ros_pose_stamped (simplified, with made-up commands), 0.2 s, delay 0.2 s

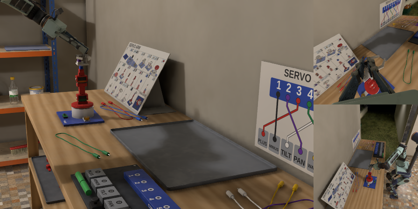R 514 348 325, 69 -44 -57, -53 -85 1, 13. Base. Camera 91 -1402 540, 39 88 -25, 91 -40 1
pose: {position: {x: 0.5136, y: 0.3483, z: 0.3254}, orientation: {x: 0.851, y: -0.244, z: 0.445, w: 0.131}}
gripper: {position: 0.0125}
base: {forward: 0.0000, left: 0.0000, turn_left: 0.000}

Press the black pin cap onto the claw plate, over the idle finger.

pose: {position: {x: 0.5139, y: 0.3493, z: 0.3190}, orientation: {x: 0.852, y: -0.244, z: 0.443, w: 0.131}}
gripper: {position: 0.0000}
